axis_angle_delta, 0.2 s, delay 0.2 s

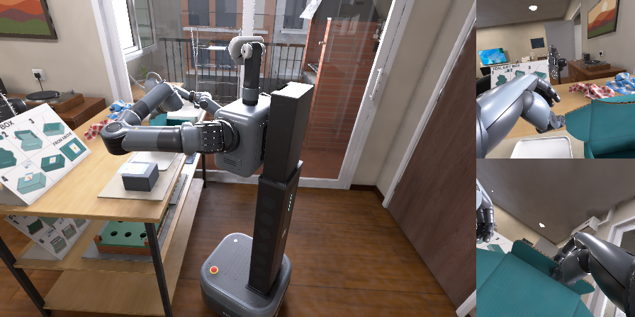R 646 -148 245, 73 49 -47, 41 22 88, 0, tips 16 38 123, 24 52 125, 6 52 124, -13 52 121. L 598 30 211, 56 -26 -79, -73 -60 -32, 30, tips 17 -24 123, 26 -70 125, 6 -70 124, -15 -70 121. Base. Camera -350 801 679, 41 -75 -52, -87 -50 4

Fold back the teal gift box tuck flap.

right position: 0.3 0.0 -3.6; rotation: 0.49 -0.87 -0.04 14.4; thumb: 0.4 1.7 -0.6; index: -0.1 -1.3 -0.5; middle: 0.0 -0.4 -0.2; ring: 0.0 -0.3 -0.1
left position: 0.2 0.0 -0.1; rotation: 0.19 0.95 0.24 0.1; gripper: 3.0; thumb: 0.0 0.0 0.0; index: 0.0 0.1 0.0; middle: 0.0 0.0 0.0; ring: 0.0 0.0 0.0
base: 0.0 0.0 0.0
